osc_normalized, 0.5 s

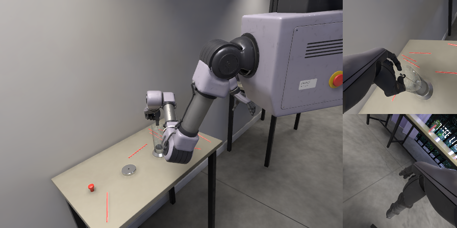R 587 -185 134, 6 1 -100, -56 -82 -4, 96, tips 15 -12 123, 26 105 124, 5 106 125, -16 106 122, -40 102 103. L 500 382 195, 3 -1 -100, -100 -7 -3, 6, tips 15 -31 108, 22 -61 110, 5 -44 73, -11 -40 65, -27 -38 59. Base. Camera -537 481 763, 88 -16 -45, -21 -97 -8

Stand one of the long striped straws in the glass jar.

[0.000, 0.000, 0.000, 0.000, 0.000, 0.000, -1.00, 0.000, 0.000, 0.000, 0.000, 0.000, 0.000, 0.000, 0.000, 0.000, 0.000, 0.000, 0.000, 0.000, 0.000, 0.000, 0.001, 0.001, 0.299, 0.000, 0.000, 0.000, 0.86, 0.000, 0.000, 0.000, 0.000, 0.000, 0.000, 0.000, 0.000, 0.000, 0.000, 0.000, 0.000, 0.000, 0.000, 0.000, 0.000, 0.000, 0.000]
